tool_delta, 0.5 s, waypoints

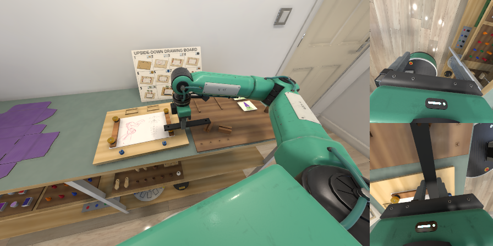R -11 408 392, 0 100 0, 23 0 -97, 29. L -611 441 -182, 1 100 0, -21 0 98, 110. Base. Head -23 46. Camera 484, 0 72 70, 100 0 0

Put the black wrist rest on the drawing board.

R349541500500500498490 L500500500 B500500500
